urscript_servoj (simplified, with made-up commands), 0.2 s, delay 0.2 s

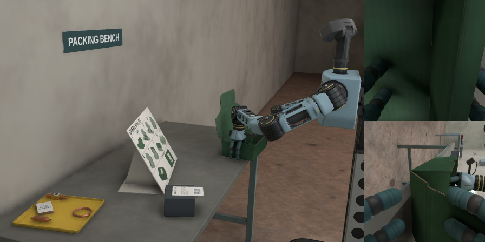R joints 0 64 -22 88 138 -73 -106, 387 -252 844, 4 95 -32, 2 32 95, 41, tips 19 -28 113, 19 29 113, -19 29 113, -19 -28 113. L joints 56 18 -69 80 57 -93 -40, 493 64 797, 0 1 -100, 9 100 1, 78, tips 19 47 131, 19 -47 131, -19 -47 131, -19 47 131. Torso joints 674. Base. Camera 64 2002 1493, 34 -90 -26, -93 -36 2
right: servoj([0.0030, 1.1144, -0.3866, 1.5423, 2.4158, -1.2822, -1.8512])
right: rq_move(161)
right: set_thumb([0.019, -0.028, 0.113])
right: set_index([0.019, 0.029, 0.113])
right: set_middle([-0.019, 0.029, 0.113])
right: set_ring([-0.019, -0.028, 0.113])
left: servoj([0.9821, 0.3229, -1.2096, 1.3975, 0.9897, -1.6156, -0.7014])
left: rq_move(78)
left: set_thumb([0.019, 0.047, 0.131])
left: set_index([0.019, -0.047, 0.131])
left: set_middle([-0.019, -0.047, 0.131])
left: set_ring([-0.019, 0.047, 0.131])
set_torso([0.674])
set_base([0.000, 0.000, 0.0000])

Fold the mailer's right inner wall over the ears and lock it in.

right: servoj([0.3191, 0.9288, -0.5440, 1.5125, 2.1535, -1.1801, -1.5763])
right: rq_move(162)
right: set_ring([-0.019, -0.029, 0.113])
left: servoj([0.9811, 0.3037, -1.2342, 1.3755, 0.9657, -1.6180, -0.6912])
left: rq_move(68)
left: set_index([0.019, -0.051, 0.132])
left: set_middle([-0.019, -0.048, 0.132])
set_base([0.000, 0.000, -0.0003])
